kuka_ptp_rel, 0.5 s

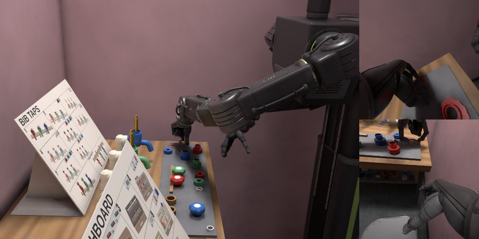R joints -54 2 10 136 24 -55 30, 207 -198 -25, -3 54 -84, 84 -44 -31, 81, tips 13 -10 103, 18 89 104, 3 90 105, -11 90 102, -24 88 86. L joints 61 -1 -96 76 61 -42 2, 409 -199 21, 0 0 -100, -17 98 0, 18, tips 14 -18 91, 14 -60 92, 5 -37 55, -8 -34 50, -18 -33 45. Torso joints 758. Camera 573 1099 570, -11 -94 -33, -99 10 3

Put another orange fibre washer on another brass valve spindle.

L: PTP_REL {A1 0.40, A2 0.41, A3 0.30, A4 1.05, A5 -0.09, A6 -0.61, A7 0.51}
L: GRIP(3.2)
L: SET_middle({middle_x 0.0, middle_y -1.0, middle_z -1.0})
L: SET_ring({ring_x 0.1, ring_y -0.4, ring_z -1.4})
L: SET_little({little_x -0.3, little_y -1.0, little_z -1.1})
